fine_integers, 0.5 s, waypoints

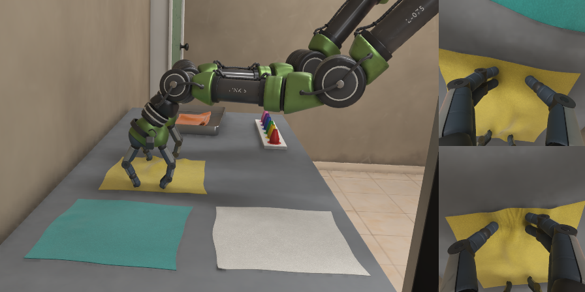R 701 -115 18, -3 0 -100, -100 6 3, 45, tips 0 -32 146, 12 30 146, -12 30 146. L 708 80 18, -3 0 -100, 100 5 -3, 44, tips 0 31 146, 12 -30 147, -12 -30 147. Base. Camera 600 1062 397, -5 -96 -28, -100 4 5
70133,-11480,1819,21399,-22711,-279,4464,0,-3170,14556,1151,3022,14634,-1151,2986,14613,70830,8035,1807,-21463,-22641,349,4425,0,3132,14570,1151,-2987,14663,-1152,-3018,14669,0,0,0

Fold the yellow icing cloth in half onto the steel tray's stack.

70087,-11486,1385,21404,-22728,-246,4377,0,-3164,14552,1151,3041,14639,-1152,3020,14620,70805,8031,1249,-21458,-22633,361,4462,0,3170,14561,1151,-3055,14658,-1151,-2956,14655,5,-1,0
